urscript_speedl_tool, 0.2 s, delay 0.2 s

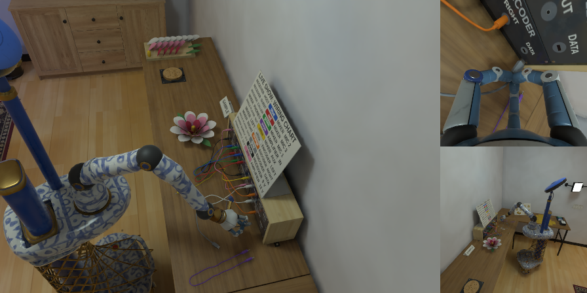R 177 1345 747, 70 70 14, 49 -33 -80, 0, tips 0 -10 133, 4 2 132, -8 6 134. Base. Camera 1430, 4 74 67, 100 -5 0

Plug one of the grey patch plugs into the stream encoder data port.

speedl(in_tool([-0.013, -0.006, 0.066, 0.00, 0.00, 0.00]), a=5)
rq_move(255)
set_thumb([0.000, 0.000, 0.000])
set_index([0.000, 0.000, 0.000])
set_middle([0.000, 0.000, 0.000])
set_base([0.000, 0.000, 0.00])
